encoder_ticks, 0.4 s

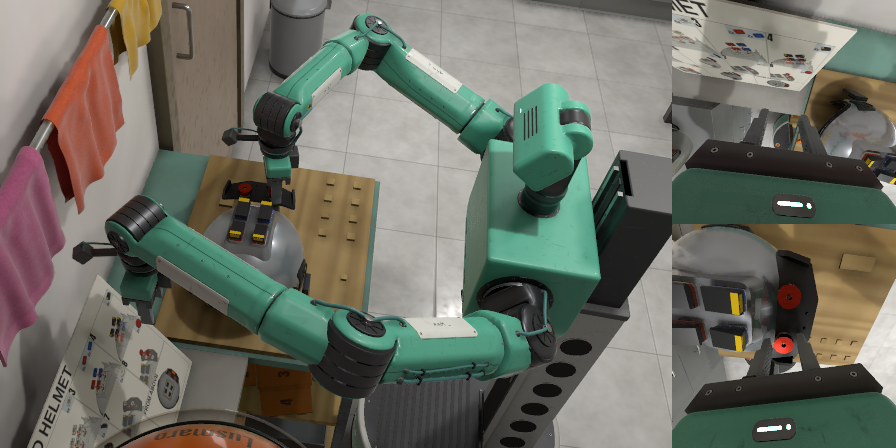R joints 108 23 -90 94 -73 96 -127, 565 -47 254, -1 0 -100, 32 -95 -1, 36. L joints 126 33 -124 65 -58 92 26, 705 317 312, 0 0 -100, 4 -100 0, 45. Torso joints 503. Base. Camera 388 966 1350, 3 -66 -75, -98 -15 10
3277,2313,1027,3115,1222,3142,604,36,3486,2418,632,2790,1393,3095,2348,45,503,0,0,2048

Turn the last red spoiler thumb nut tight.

3266,2314,1042,3114,1215,3150,483,19,3486,2418,632,2790,1393,3095,2347,45,503,0,0,2048
